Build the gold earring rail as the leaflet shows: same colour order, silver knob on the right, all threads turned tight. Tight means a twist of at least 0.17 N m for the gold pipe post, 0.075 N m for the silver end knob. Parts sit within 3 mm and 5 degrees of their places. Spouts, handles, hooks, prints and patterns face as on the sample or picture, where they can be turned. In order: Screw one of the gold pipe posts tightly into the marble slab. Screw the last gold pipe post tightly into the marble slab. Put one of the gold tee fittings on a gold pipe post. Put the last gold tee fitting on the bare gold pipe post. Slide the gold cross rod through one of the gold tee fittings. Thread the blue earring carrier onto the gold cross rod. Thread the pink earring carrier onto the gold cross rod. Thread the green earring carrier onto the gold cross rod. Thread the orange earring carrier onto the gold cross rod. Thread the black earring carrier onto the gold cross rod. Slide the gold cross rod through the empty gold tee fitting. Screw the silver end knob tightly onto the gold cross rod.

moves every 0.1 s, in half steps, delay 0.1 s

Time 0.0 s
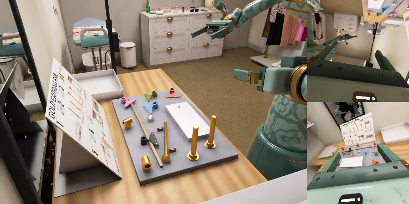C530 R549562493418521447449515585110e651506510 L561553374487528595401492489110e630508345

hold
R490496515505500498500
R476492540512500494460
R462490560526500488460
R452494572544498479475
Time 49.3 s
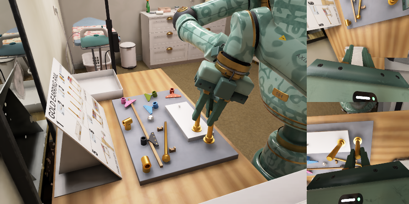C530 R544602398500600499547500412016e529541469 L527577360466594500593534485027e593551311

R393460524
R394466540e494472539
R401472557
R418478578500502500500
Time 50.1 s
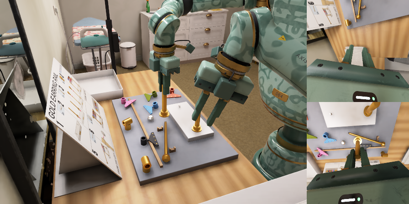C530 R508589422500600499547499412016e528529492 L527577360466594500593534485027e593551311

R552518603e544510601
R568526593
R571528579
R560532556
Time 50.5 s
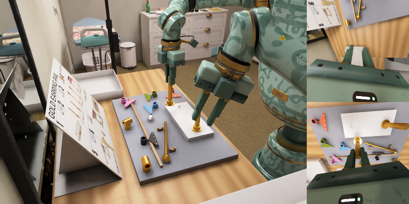C530 R514592442499600499547499412016e537530514 L527577360466594500593534485027e593551311

R542530533
R522520515
hold
hold
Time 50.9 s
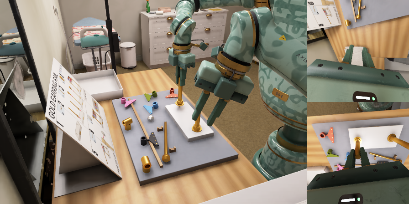C530 R525598453500600499547499412016e543531522 L527577360466594500593534485027e593551311

hold
R499502497
R496506498
R496506498
R498506499
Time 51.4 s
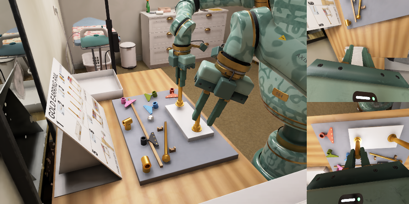C530 R525599452500600499547499412016e542532522 L527577360466594500593534485027e593551311

R502506501
R502508501
R502510501
R501510498
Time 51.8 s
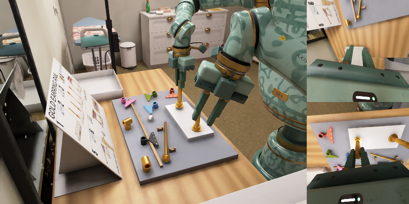C530 R525601452500600499547499412016e542532522 L527577360466594500593534485027e593551311

R501506498
hold
hold
hold
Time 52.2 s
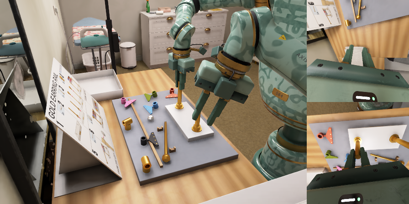C530 R525602452500600499546499411016e542533521 L527577361466594500593534485027e593551311

R501500498500544500500
R500500500500588500500
R502500501500610500500
R502502501500612500500
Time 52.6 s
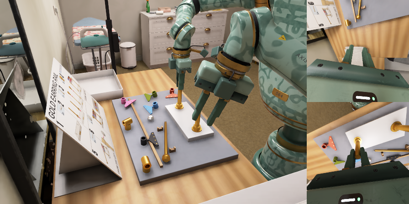C530 R525602453500600499508499400016e543534522 L527577361466594500593534485027e593551311

R503502499500612500500
R503502499500610500500
R503502499500610500500
R503502499500610500500
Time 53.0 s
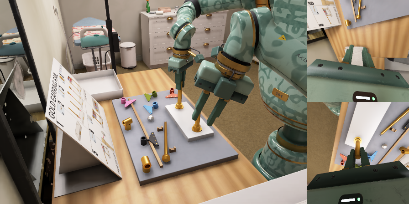C530 R525602453499600499434499425016e544538522 L527577361466594500593534485027e593551311

R503502499500610500500
R504502500500612500500
R505502498500612500500
R504502497500610500500
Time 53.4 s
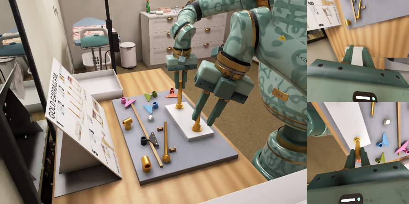C530 R525602453499600500400499497016e545542522 L527577361466594500593534485027e593551311

R504502497500610500500
R504502497500610500500
R504502497500610500500e511532496
R504502495500610500500
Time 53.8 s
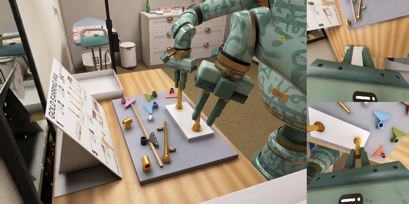C530 R525602453499600500428500569016e547546522 L527577361466594500593534485027e593551311

R504502495500612500500
R504502495500610500500e504510497
R504502495500610500500e499500497
R503502495500610500500e498498499
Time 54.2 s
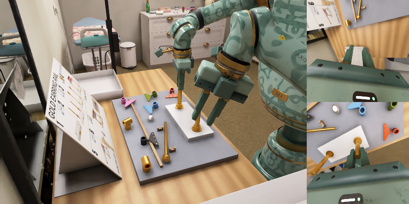C530 R525602453500600500490500600016e549551521 L527577361466594500593534485027e593551311

R503502495500610500500
R502502496500610500500e499504497
R502502496500610500500e498498499
R502502496500610500500e499500497
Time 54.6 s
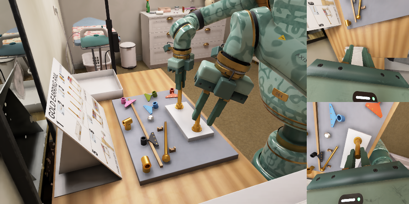C530 R525602452500600500572500569016e549551521 L527577361466594500593534485027e593551311

R502502496500610500500e501504498
R502502496500610500500e499502497
R502502496500610500500
R501502498500610500500
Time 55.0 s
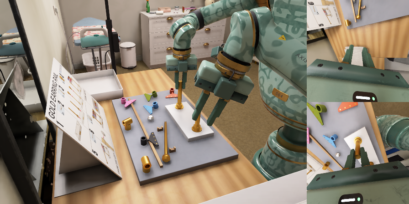C530 R525602452500600500600500496016e549551521 L527577361466594500593534485027e593551311

R501502498500610500500
R501502498500604500500
R501502498500566500500
R501502498500526500500
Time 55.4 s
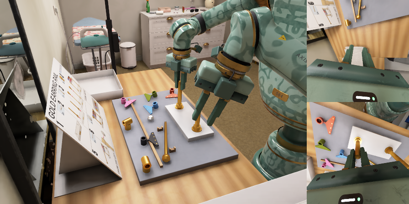C530 R525603452500600500570500429016e551556520 L527577361466594500593534485027e593551311

hold
hold
R500498500500500500500
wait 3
R501500498500452500510
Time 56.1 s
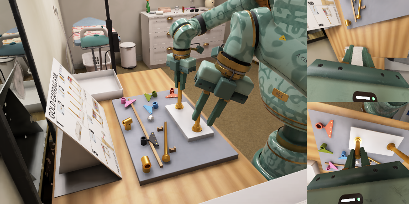C530 R525603452500600499566500425016e551557520 L527577360466594500593534485027e593551311

R501502498500404500500
R501502498500384500500
R500500500500384500500
R502498501500384500500
